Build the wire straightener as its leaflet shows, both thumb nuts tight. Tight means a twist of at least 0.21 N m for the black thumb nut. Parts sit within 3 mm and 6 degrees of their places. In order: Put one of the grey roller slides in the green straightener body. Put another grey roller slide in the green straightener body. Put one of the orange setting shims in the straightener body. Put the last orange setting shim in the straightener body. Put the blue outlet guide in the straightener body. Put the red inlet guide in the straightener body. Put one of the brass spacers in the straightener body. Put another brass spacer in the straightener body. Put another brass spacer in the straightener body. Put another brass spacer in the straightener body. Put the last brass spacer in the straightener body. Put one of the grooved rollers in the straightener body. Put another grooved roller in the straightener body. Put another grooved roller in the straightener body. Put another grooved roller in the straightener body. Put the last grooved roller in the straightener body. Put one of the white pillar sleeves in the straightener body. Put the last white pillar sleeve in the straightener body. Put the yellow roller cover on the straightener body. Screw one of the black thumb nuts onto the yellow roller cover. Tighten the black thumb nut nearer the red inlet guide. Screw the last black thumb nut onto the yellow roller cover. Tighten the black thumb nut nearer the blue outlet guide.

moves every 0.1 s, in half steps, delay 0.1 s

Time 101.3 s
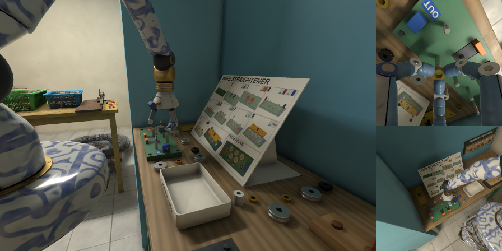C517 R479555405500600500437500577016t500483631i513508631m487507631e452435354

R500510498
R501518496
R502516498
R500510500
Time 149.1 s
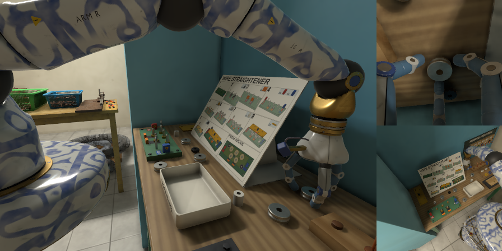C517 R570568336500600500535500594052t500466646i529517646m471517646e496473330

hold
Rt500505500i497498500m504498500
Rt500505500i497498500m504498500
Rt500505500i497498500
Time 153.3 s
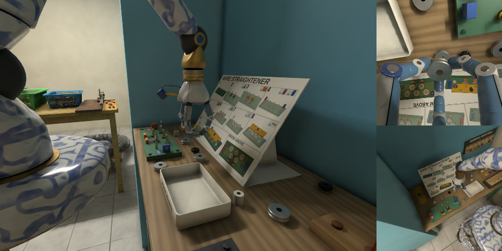C517 R502545381500600500536500593034t500476646i522512646m478513646e447428354

B501548499
B501549499
B500548499
B500547498
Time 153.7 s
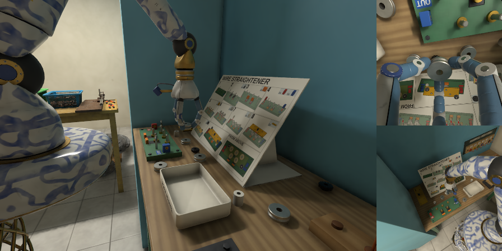C517 R495545401500600500536500593034t500476646i522512646m478513646e440428374

B500543499
B500538499
B500531499
B500524499
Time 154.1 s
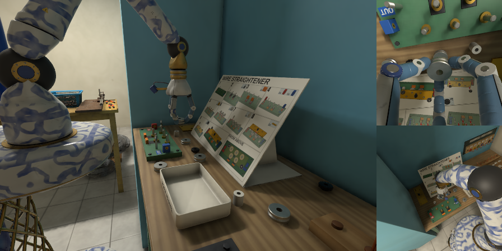C517 R490545416500600500536500593034t500476646i522512646m478513646e434428390

B500515500
hold
Ri490491495m512491495
hold
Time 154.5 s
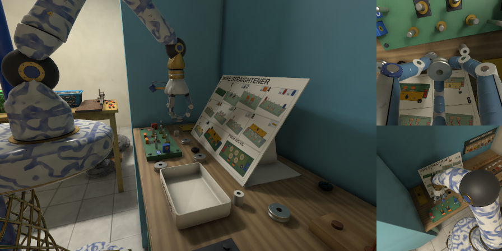C517 R488545420500600500536500593034t500476646i522512646m478513646e433428393

hold
R480504513500490500500
R459512528500480500500
R436518547500466500500
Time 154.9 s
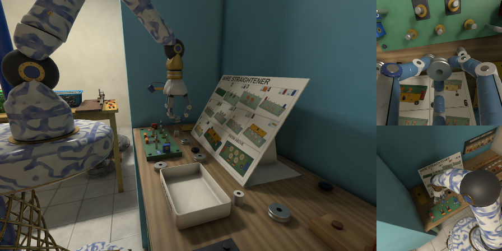C517 R484546423500600500529500596034t500476646i522511646m478512646e432428394

R423520555500454500500
R434516546500462500500
R455512531500478500500
R477506517502490500500
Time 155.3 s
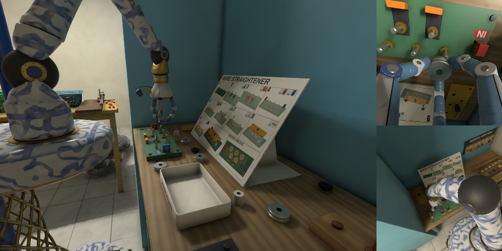C517 R470550433501600500503500600034t500476646i522511646m478512646e428427397

hold
hold
hold
R498510500498500500500
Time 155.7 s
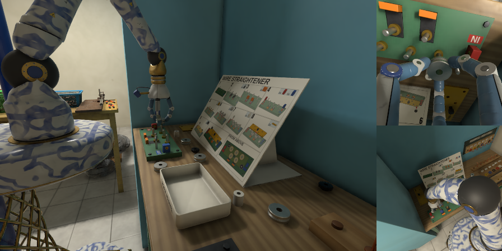C517 R470550433501600500502500600034t500476646i522511646m478512646e428427397

R498520498498500498500
R500516498
R500508498
R500506500
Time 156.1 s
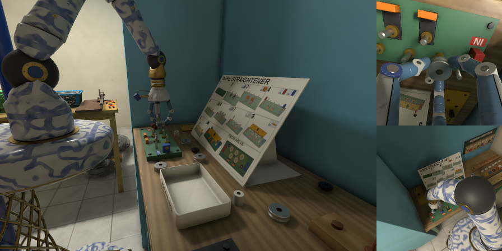C517 R469554433502600500502500600034t500476646i522511646m478512646e429428399

R500506500
hold
hold
hold
R498514500
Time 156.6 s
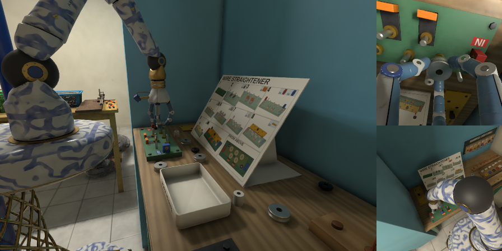C517 R469555433502600500502500600034t500476646i522511646m478512646e430429399

R498528500
R500526500
R498520500t500508497i492494497m508493497
Rt500503499i497498499m503498499
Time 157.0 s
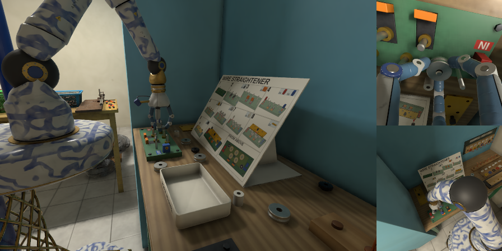C517 R469560433502600500502500600034t500476646i522511646m477512646e432431402

R500502500t500499500i501500500m500501500
Rt500499500i501500500m499501500
Rt500498500i502501500m499501500
Rt500498500i502501500m498501500
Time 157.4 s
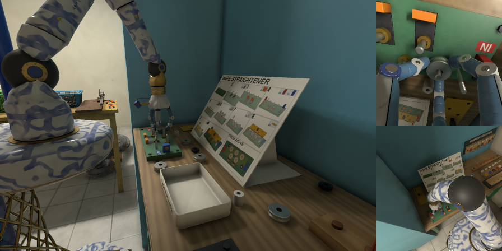C517 R469561433502600500502500600040t500472647i524513646m475514647e433431402

Rt500497500i503501500m498501500
Ri501501500
Rt500498500i501501500
Ri501502501m500501500
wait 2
R500476500
R505454497t500498500i501501500m498501500
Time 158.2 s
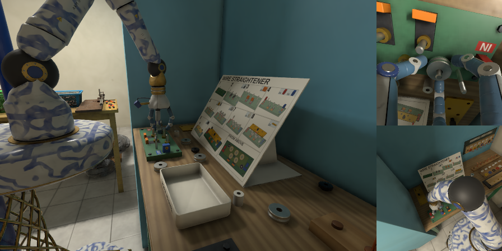C517 R469559433501600500502500600045t500470647i526515647m474515647e432430401

R525446484500498500500t500496500i503502500m496502500
R549450469500496500500
R574468453500490500500
R588488439498484502500
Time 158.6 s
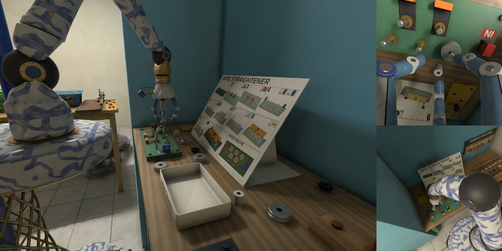C517 R479549427502600500498500600052t500466647i529517647m471517647e432428394

R593504438498482502500
R584512444500482500500
R552526464500486500500
R521534485
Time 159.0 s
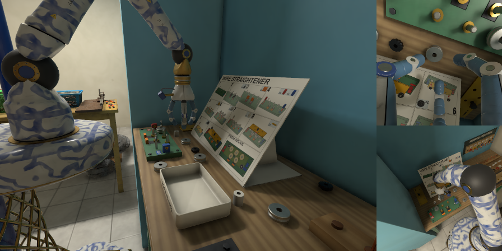C517 R496552415499600500485500599052t500466647i529517647m470517647e443432390

R507524497500498498500
R500508500
hold
hold
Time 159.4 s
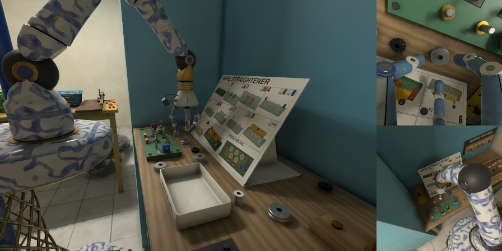C517 R497555415500600500484500599052t500466647i529517647m470517647e445434391

R500516500
R498534500
R498542500
R498540500e518520517
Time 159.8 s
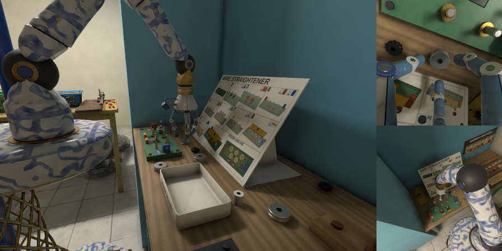C517 R497561415500600500484500599052t500466647i529517647m470517647e448436392

R500534498
R500528500
R500516500
hold
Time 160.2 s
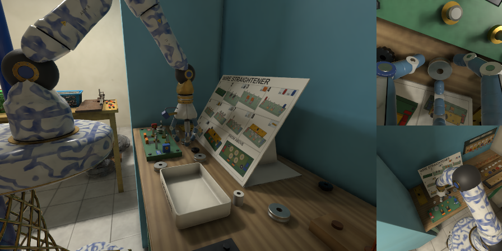C517 R496567415500600500484500599052t500466647i529517647m470517647e450439394

hold
Rt500504500i497498500m503498500
Rt500506500i495497500m505497500
Rt500506500i495497500m505497500
Rt500506500i495497500m505497500
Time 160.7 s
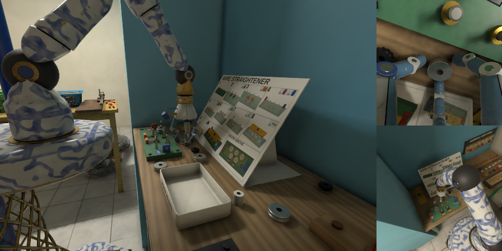C517 R496567415500600500484500599045t500470647i526515647m473515647e451440395

Rt500506500i495497500m505497500
Rt500506500i495497500m501499500
Rt500506499i499499499
Rt500504498i494497497m507496497
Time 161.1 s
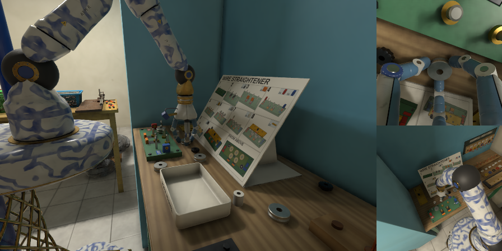C517 R496567415500600500484500599036t500477647i523513647m475514647e451440395

Rt500507497i489494495m513493495
Rt500507497i488493495m513493495
hold
hold
R498472500
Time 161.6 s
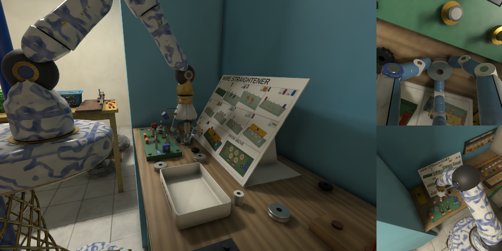C517 R496567415500600500484500599034t500477647i522512647m477513647e451440395

R496446501
R481428505
R462424510500502500500
R431442516500520500500t500509496i486494494m513493494
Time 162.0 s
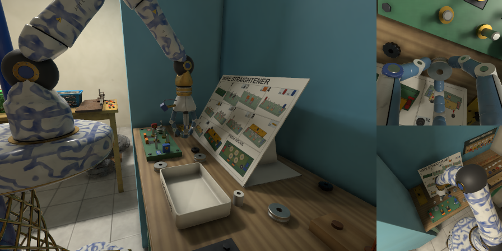C517 R494555416501600500484500599034t500477647i522512647m477513647e441431391

R404466521500540500500t500510496i485493494m515492494
R391484525500554502500t500511495i484492493m515491493
R393496526500560502500
R416506519500548500500
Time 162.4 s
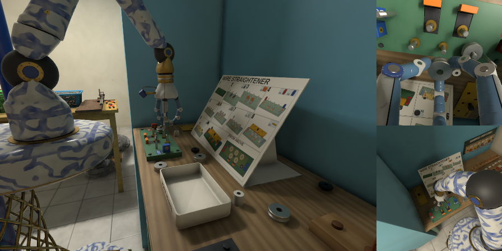C517 R476548420502600500510500599034t500477646i522512647m477513647e428425391

R448512512502530500500
R475510504502514502500
hold
hold
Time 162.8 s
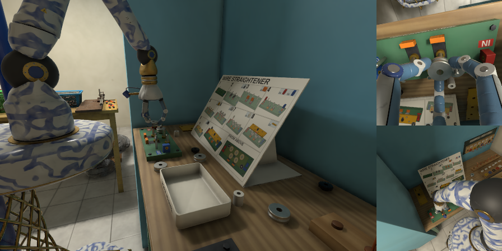C517 R463550422502600500535500594034t500477646i522513647m477513647e422423392

hold
R500510502
R499518504500500498500
R498516502
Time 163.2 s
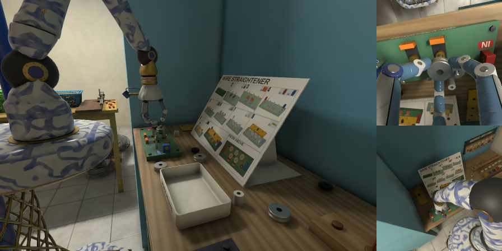C517 R463552423502600500535500594034t500477646i522513647m477513647e423424393

R498510500
R500506500
R500506500
hold
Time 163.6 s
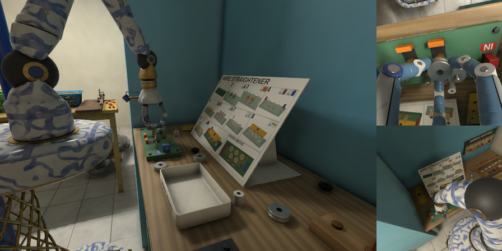C517 R463554423502600500535499594034t500477646i522513647m477513647e424425394

Rm516492494
hold
hold
R500514500
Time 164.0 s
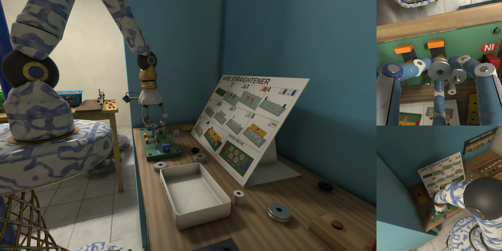C517 R463555423502600500535499594034t500477646i522513647m477513647e424425394

R500528500
R500526500
R500518500500500498500t500508497i488494495m512494495
R500510500t500503499i496498499m504498499
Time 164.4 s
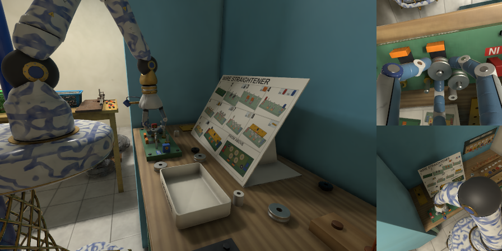C517 R463560423502600500535499594034t500477646i522513647m477513647e428427398

Rt500499500i501500500m499500500
Rt500499500i501501500m499501500
R500500500t500498500i501501500m499501500
Rt500498500i502501500m498501500
Rt500495500i504502500m497502500
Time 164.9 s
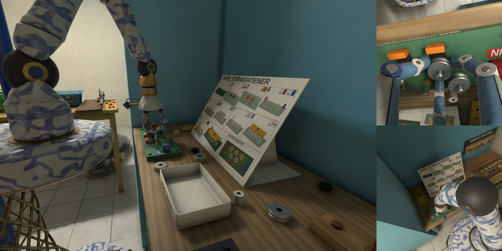C517 R463561423503600500535499594039t500474646i524514647m475514647e428427398

Ri503502500
Rm499500499
hold
Rt500499500
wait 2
R502474498
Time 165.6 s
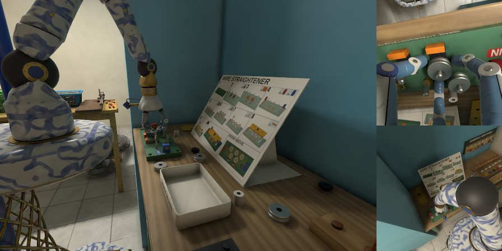C517 R463561423503600500535499594046t500470647i527516647m473515646e428427398

R507450495t500497500i502501500m498502500
R522444477500498500500i503501500m497502500
R545452458498494500500t500497500
R569472436498480502500m499501500
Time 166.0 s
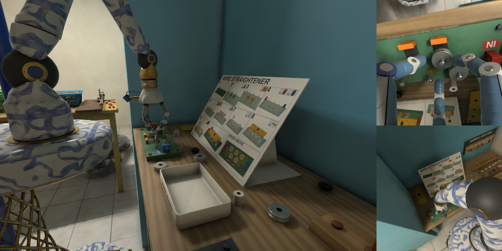C517 R465552421503600500535499594049t500467647i528516647m472516647e424424392

R583490420498462502500
R591498413498450502500
R592500413498444502500
R593500411498440500500e555520472
